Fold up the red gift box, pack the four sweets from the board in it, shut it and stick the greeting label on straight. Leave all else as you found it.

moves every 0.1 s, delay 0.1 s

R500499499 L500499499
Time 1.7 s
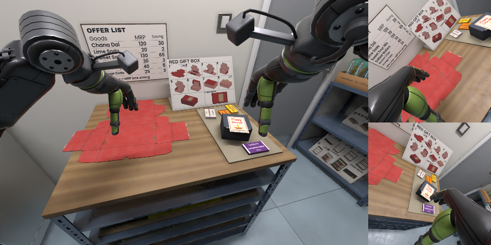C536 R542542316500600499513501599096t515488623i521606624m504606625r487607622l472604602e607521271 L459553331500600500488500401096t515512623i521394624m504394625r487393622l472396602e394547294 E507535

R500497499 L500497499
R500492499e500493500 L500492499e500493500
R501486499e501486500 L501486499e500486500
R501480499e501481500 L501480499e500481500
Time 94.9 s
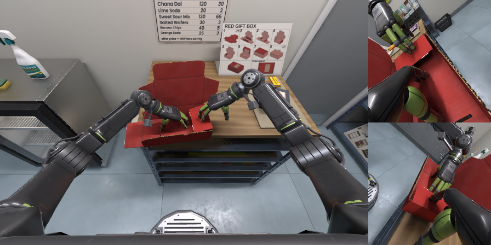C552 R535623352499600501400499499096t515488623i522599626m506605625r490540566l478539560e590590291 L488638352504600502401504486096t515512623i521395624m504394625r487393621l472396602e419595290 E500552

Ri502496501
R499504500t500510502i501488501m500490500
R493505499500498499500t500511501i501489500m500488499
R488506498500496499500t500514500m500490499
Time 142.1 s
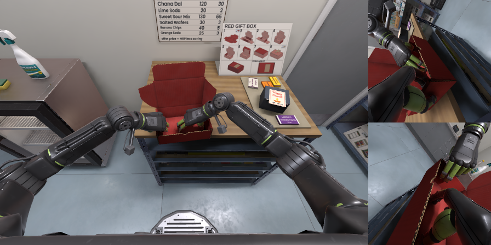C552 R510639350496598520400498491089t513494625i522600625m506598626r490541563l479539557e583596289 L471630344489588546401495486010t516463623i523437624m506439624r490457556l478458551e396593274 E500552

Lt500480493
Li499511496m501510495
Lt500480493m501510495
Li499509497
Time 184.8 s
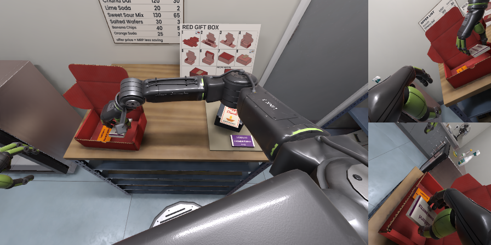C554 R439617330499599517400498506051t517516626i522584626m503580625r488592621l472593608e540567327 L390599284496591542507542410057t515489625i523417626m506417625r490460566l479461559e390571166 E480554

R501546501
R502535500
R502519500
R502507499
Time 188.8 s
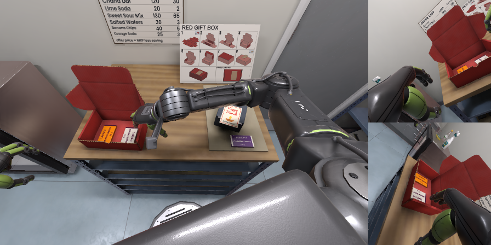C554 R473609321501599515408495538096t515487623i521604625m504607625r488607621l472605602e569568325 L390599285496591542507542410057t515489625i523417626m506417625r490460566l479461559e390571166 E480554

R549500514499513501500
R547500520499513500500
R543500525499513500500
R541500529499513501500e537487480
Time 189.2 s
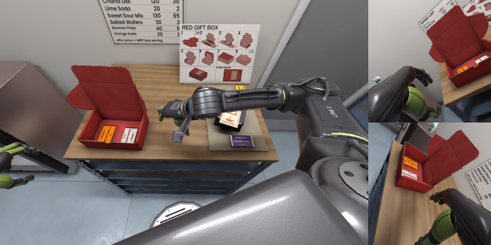C554 R494609327502599513418494556096t515487623i521604625m504607625r488607621l472605602e589566317 L390599285496591542507542410057t515489625i523417626m506417625r490460566l479461559e389571167 E480554

R540500533499513501500e532484481
R539499535499513501500
R539499535499513501500
R540500535499513501500
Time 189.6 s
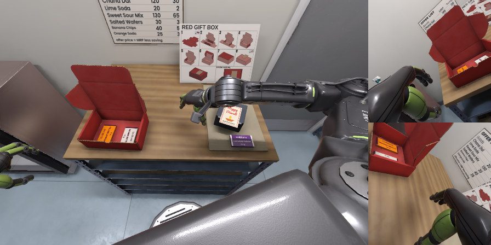C554 R511609341503599511431494572096t515487623i521604625m504607625r488607621l472605602e603560309 L390599285496591542507542410057t515489625i523417626m506417625r490460566l479461559e389571167 E480554

R540500535499513501500
R539500535499514501500
R538500535499513501500
R539500535499513501500
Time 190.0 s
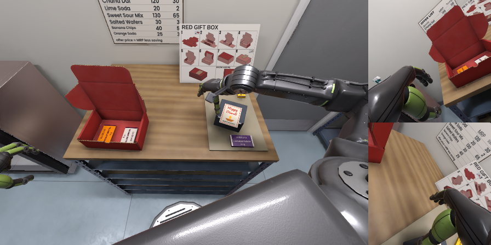C554 R529610357503600508447495585096t515487623i521604625m504607625r488607621l472605602e611557302 L390599285496591542507542410057t515489625i523417626m506417625r490460566l479461559e389571167 E480554

R539499535499513501500
R539499535500513501500
R539500534500513501500
R539500534499513501500
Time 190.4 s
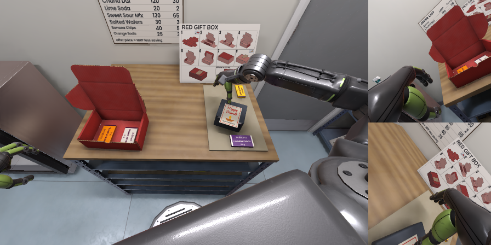C554 R546610372502600506465495593096t515487623i521604625m504607625r488607621l472605602e613556299 L390599285496591542507542410057t515489625i523417626m506417625r490460566l479461559e389571166 E480554

R538499535499514501500e497498504
R538499535500514501500e494498508
R538499534500513501500
R538500534499513501500
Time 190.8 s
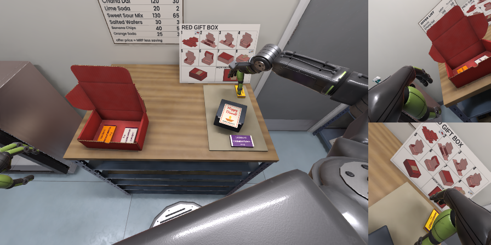C554 R563610388501600504485497599096t515487623i521604625m504607625r488607621l472605602e611555301 L390599285496591542507542410057t515489625i523417626m506417625r490460566l479461559e389571166 E480554

R538499535499513501500
R529499526500510501500
R514499511
R503498501501501499500
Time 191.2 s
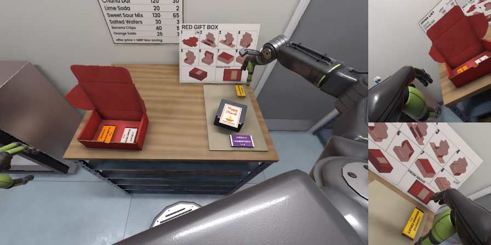C554 R579610402499600501503499600096t515487623i521604625m504607625r488607621l472605602e606557306 L390599284496591542507542410057t515489625i523417626m506417625r490460566l479461559e389571166 E480554

hold
hold
hold
hold
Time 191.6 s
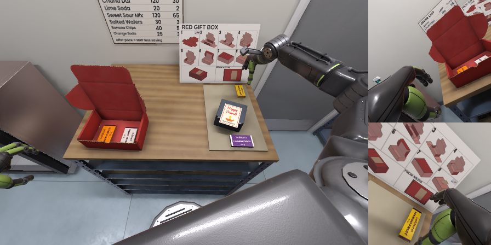C554 R579610403500600502504498600096t515487623i521604625m504607625r488607621l472605602e606557306 L390599284496591542507542410057t515489625i523417626m506417625r490460566l479461559e389571166 E480554

R499500499
hold
hold
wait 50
R500504500t500497498i500508496m500505497r500505498l500504497
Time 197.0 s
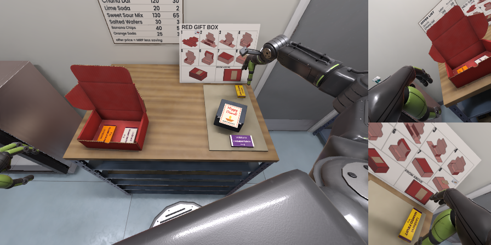C554 R579611403500600502504498600096t515487623i521604625m504607625r488607621l472605602e606557306 L390599284496591542507542410057t515489625i523417626m506417625r490460566l479461559e389571166 E480554

R500509501500499500500t500496497
R499510502t500496498r500504498
R499511502i500506497l500502498
R500520501
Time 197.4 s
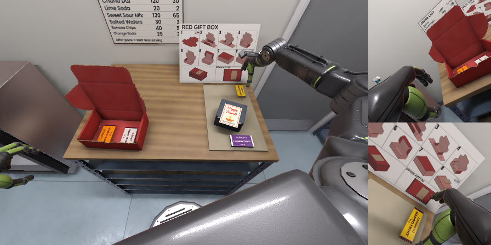C554 R579614404500600502503498600096t515484620i521608623m504612622r488611619l472606601e605558307 L390599284496591542507542410057t515489625i523417626m506417625r490460566l479461559e389571166 E480554

R500529500500499500500
R499535499l500502499
R500537499
R500529499l499503498e493508503
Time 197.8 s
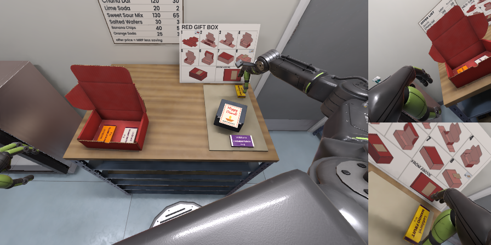C554 R579626404500600502502498600096t515483620i521609623m504612622r488612619l473605602e603563308 L390599284496591542507542410057t515489625i523417626m506417625r490460566l479461559e389571166 E480554

R501517499l499503498
R500507499l499503498
hold
hold
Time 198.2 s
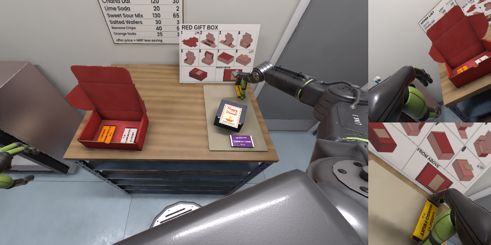C554 R579636404500600502502498600096t515483620i521609623m504612622r488612619l472608600e600566309 L390599284496591542507542410057t515489625i523417626m506417625r490460566l479461559e389571166 E480554

hold
hold
hold
R501498499
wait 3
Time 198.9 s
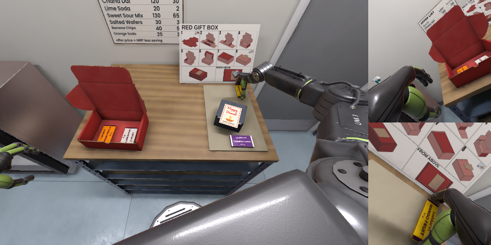C554 R579636404500600502502498600096t515483620i521609623m504612622r488612619l472609599e600566309 L390599284496591542507542410057t515489625i523417626m506417625r490460566l479461559e389571166 E480554

hold
R500500499
R500501499
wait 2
R500499499
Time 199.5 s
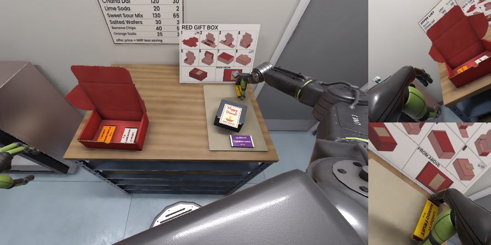C554 R579637404500600502502498600096t515483620i521609623m504612622r488612619l472609599e600566309 L390599284496591542507542410057t515489625i523417626m506417625r490460566l479461559e389571166 E480554

hold
hold
R500500499
R500501499
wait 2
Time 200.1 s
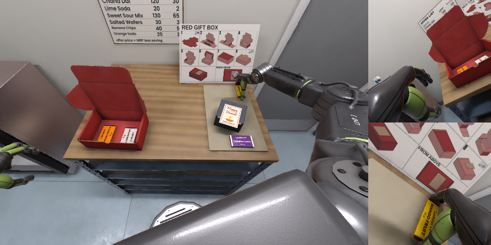C554 R579637404500600502502498600096t515483620i521609623m504612622r488612619l472609599e600566309 L390599285496591542507542410057t515489625i523417626m506417625r490460566l479461559e389571166 E480554

hold
R500498499
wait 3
Rt502514504i501501500m500490502
Rt502518506i501493503
Rt501507503i502490504m499490502
Rt500504501i504490503m498490500
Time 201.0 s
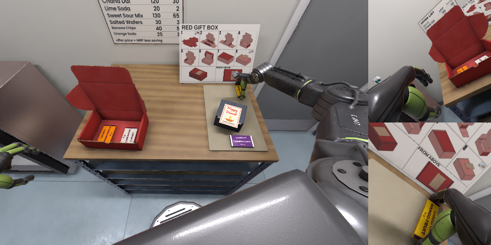C554 R579637404500600502502498600096t516489623i522608623m504604624r488612619l472609599e600566310 L390599285496591542507542410057t515489625i523417626m506417625r490460566l479461559e389571166 E480554

Rt501505501i504490503m498490501
Ri504490503m498490500
Ri504490503m499490500
Rt500509502i503489502
